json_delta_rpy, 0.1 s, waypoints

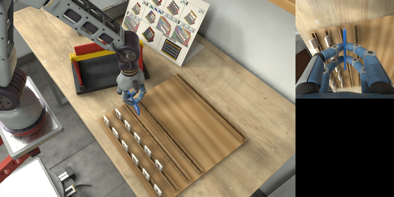R 641 -242 114, 0 -1 -100, 99 -17 0, 0, tips 18 -8 146, 18 9 146, -18 8 146, -18 -8 146. Base. Camera 332 -745 900, 36 47 -80, 79 -61 0

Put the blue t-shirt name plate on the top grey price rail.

{"arm": {"position": {"x": 12.1, "y": 15.9, "z": 40.0}, "rotation": {"roll": -0.3, "pitch": -0.4, "yaw": -9.6}, "thumb": {"thumb_x": 0.0, "thumb_y": 14.2, "thumb_z": -7.4}, "index": {"index_x": 0.0, "index_y": -20.9, "index_z": -11.4}, "middle": {"middle_x": 0.0, "middle_y": -23.0, "middle_z": -12.4}, "ring": {"ring_x": 0.0, "ring_y": 21.4, "ring_z": -11.5}}, "base": {"forward": -0.2, "left": 0.0, "turn_left": 0.0}}
